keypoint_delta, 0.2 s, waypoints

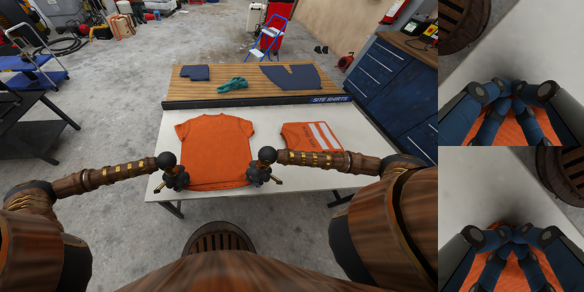R 208 821 328, -1 100 0, -100 -1 -9, 2, tips 0 -10 180, 10 2 179, 1 12 180, -10 2 180. L -220 821 299, 0 100 0, -100 0 -9, 2, tips 0 10 180, 9 0 180, -2 -11 178, -12 -4 181. Base. Head -5 55. Camera 846, 0 82 57, 100 0 0

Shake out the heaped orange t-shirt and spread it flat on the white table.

R501502494496499500505499501t500532477i459497464m499456462r546498461 L500501494505499501496499500t500466475i456499462m502541465r547504460 E499500
